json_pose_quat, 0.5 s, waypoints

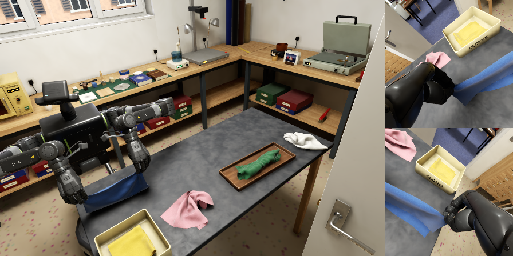R 509 -94 131, -11 6 -99, 99 0 -11, 0, tips 15 46 122, 22 54 126, 4 54 125, -13 48 122, -27 50 110. L 509 145 130, -11 -5 -99, -99 0 11, 0, tips 15 -46 122, 22 -55 126, 4 -52 124, -12 -48 122, -28 -49 109. Base. Camera 1296 -66 823, -70 47 -54, 59 80 -8
{"right": {"position": [0.509, -0.094, 0.131], "rotation": [0.060, -0.709, -0.703, 0.020], "gripper": 0.000, "thumb": [0.015, 0.046, 0.122], "index": [0.022, 0.054, 0.126], "middle": [0.004, 0.054, 0.125], "ring": [-0.013, 0.048, 0.122], "little": [-0.027, 0.050, 0.110]}, "left": {"position": [0.509, 0.145, 0.130], "rotation": [0.055, 0.708, -0.704, -0.021], "gripper": 0.000, "thumb": [0.015, -0.046, 0.122], "index": [0.022, -0.055, 0.126], "middle": [0.004, -0.052, 0.124], "ring": [-0.012, -0.048, 0.122], "little": [-0.028, -0.049, 0.109]}, "base": [0.000, 0.000, 0.000]}

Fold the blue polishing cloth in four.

{"right": {"position": [0.498, -0.093, 0.144], "rotation": [0.052, -0.709, -0.703, 0.010], "thumb": [0.020, 0.073, 0.107], "index": [0.019, 0.034, 0.116], "middle": [0.004, 0.045, 0.121]}, "left": {"position": [0.499, 0.145, 0.143], "rotation": [0.048, 0.708, -0.705, -0.011], "thumb": [0.019, -0.073, 0.107], "index": [0.019, -0.034, 0.116], "middle": [0.004, -0.044, 0.121], "ring": [-0.012, -0.047, 0.122]}}
